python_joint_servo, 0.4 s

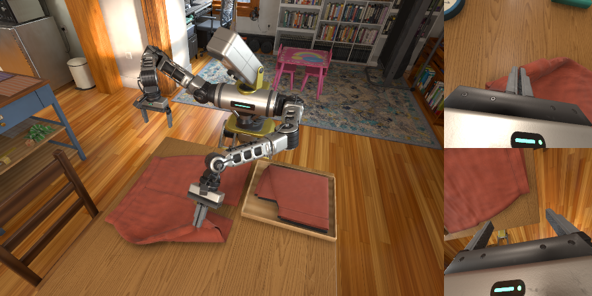R joints -3 122 22 115 126 -91 32, 328 -331 221, 0 0 -100, 1 -100 0, 110. L joints 100 5 -101 54 75 -59 49, 684 10 131, 64 -8 -77, -13 -99 0, 4. Torso joints 235. Base. Camera 1074 228 840, -71 -25 -66, -33 95 0
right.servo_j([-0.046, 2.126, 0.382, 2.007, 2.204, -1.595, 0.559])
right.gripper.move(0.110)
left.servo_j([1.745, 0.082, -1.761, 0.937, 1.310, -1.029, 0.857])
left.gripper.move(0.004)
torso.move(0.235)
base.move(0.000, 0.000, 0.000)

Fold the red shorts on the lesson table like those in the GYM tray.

right.servo_j([-0.037, 2.120, 0.375, 2.008, 2.200, -1.600, 0.562])
left.servo_j([1.742, 0.074, -1.757, 0.924, 1.313, -1.026, 0.843])
left.gripper.move(0.000)
